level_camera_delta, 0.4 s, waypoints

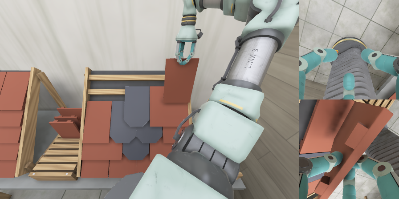R 165 179 533, 0 99 -14, 0 -14 -99, 4, tips 0 -18 146, 4 3 146, -5 3 146. L -515 380 -365, 0 100 0, -82 0 57, 40, tips 0 28 147, 24 -14 147, -24 -14 147. Base. Head -56 38. Camera 1548, 0 62 79, 100 0 0

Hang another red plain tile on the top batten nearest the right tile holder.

R500528512502500501526t500527484i468481469m530482471 L500500500500500500501t500500500i500500500m500500500 B500500500
